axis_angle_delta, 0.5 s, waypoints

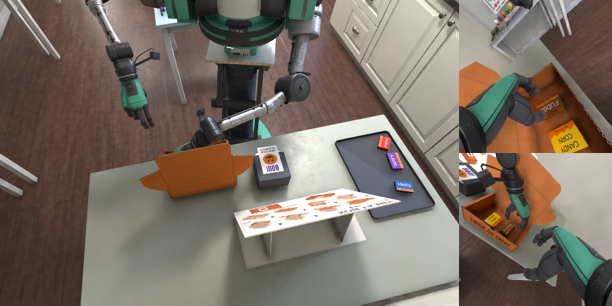R 399 -289 224, 2 1 -100, 92 39 2, 62, tips 15 8 125, 23 85 126, 6 86 125, -10 40 66, -22 39 60. L 503 -147 91, 1 0 -100, -35 94 0, 41, tips 15 -19 125, 24 -74 125, 7 -74 126, -10 -40 65, -22 -39 59. Base. Camera 935 91 927, -51 -9 -86, -12 99 -4

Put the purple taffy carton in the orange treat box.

right position: 0.0 0.0 0.0; gripper: 6.2; thumb: 0.0 0.0 0.0; index: 0.0 0.0 0.0; middle: 0.0 0.0 0.0; ring: 0.0 0.0 0.0; little: 0.0 0.1 -0.1
left position: -4.3 11.7 4.0; rotation: 0.02 0.03 1.00 17.3; gripper: 4.1; thumb: 0.0 0.0 0.0; middle: 0.0 0.0 0.0; ring: 0.0 0.0 0.0; little: 0.0 0.0 0.1
base: 0.0 0.0 0.0
